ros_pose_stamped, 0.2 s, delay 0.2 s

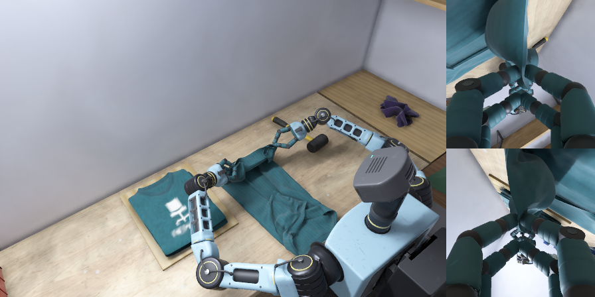R 610 -129 1025, 29 85 -44, -85 1 -53, 0, tips 18 -8 130, 19 7 129, -19 4 130, -19 -7 130. L 604 116 1027, 28 -85 -44, 85 1 53, 0, tips 19 9 129, 19 -6 128, -19 -5 127, -19 5 127. Base. Camera -155 610 2049, 60 -37 -71, -56 -83 -5
right_pose: {position: {x: 0.6098, y: -0.1291, z: 1.0253}, orientation: {x: -0.685, y: 0.501, z: 0.158, w: 0.505}}
right_gripper: {position: 0.0000}
right_thumb: {thumb_x: 0.0183, thumb_y: -0.0083, thumb_z: 0.1300}
right_index: {index_x: 0.0186, index_y: 0.0068, index_z: 0.1295}
right_middle: {middle_x: -0.0186, middle_y: 0.0039, middle_z: 0.1296}
right_ring: {ring_x: -0.0186, ring_y: -0.0072, ring_z: 0.1299}
left_pose: {position: {x: 0.6038, y: 0.1159, z: 1.0270}, orientation: {x: 0.687, y: 0.499, z: -0.159, w: 0.504}}
left_gripper: {position: 0.0000}
left_thumb: {thumb_x: 0.0191, thumb_y: 0.0094, thumb_z: 0.1289}
left_index: {index_x: 0.0186, index_y: -0.0055, index_z: 0.1277}
left_middle: {middle_x: -0.0186, middle_y: -0.0047, middle_z: 0.1275}
left_ring: {ring_x: -0.0186, ring_y: 0.0052, ring_z: 0.1273}
base: {forward: 0.0000, left: 0.0000, turn_left: 0.000}

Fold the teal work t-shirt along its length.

right_pose: {position: {x: 0.5788, y: -0.1352, z: 1.0216}, orientation: {x: -0.731, y: 0.438, z: 0.131, w: 0.506}}
right_thumb: {thumb_x: 0.0184, thumb_y: 0.0002, thumb_z: 0.1264}
right_index: {index_x: 0.0186, index_y: -0.0056, index_z: 0.1238}
right_middle: {middle_x: -0.0186, middle_y: -0.0088, middle_z: 0.1233}
right_ring: {ring_x: -0.0186, ring_y: 0.0055, ring_z: 0.1233}
left_pose: {position: {x: 0.5742, y: 0.1209, z: 1.0234}, orientation: {x: 0.733, y: 0.438, z: -0.127, w: 0.504}}
left_thumb: {thumb_x: 0.0187, thumb_y: -0.0091, thumb_z: 0.1187}
left_index: {index_x: 0.0186, index_y: 0.0202, index_z: 0.1113}
left_middle: {middle_x: -0.0186, middle_y: 0.0190, middle_z: 0.1121}
left_ring: {ring_x: -0.0186, ring_y: -0.0186, ring_z: 0.1120}
base: {forward: -0.0001, left: 0.0000, turn_left: 0.000}
